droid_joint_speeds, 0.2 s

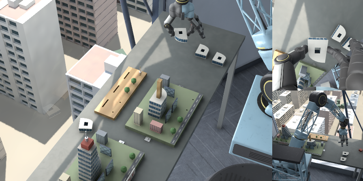R joints 26 37 -14 105 10 40 112, 577 -394 152, -3 -2 -100, -91 -41 4, 51, tips 0 -39 176, 30 101 174, 0 36 178, -30 102 173. Torso joints 500. Base. Camera 99 1195 1466, 28 -63 -72, -91 -41 0

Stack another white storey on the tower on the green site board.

[0.17, -0.38, 0.24, -0.01, -0.32, 0.27, -1.01, 0.76, 0.000, 0.000, 0.000, 0.000, 0.000, 0.000, 0.000, 0.000, 0.000, 0.000, 0.000, 0.000, 0.000, 0.000, 0.000, 0.00]
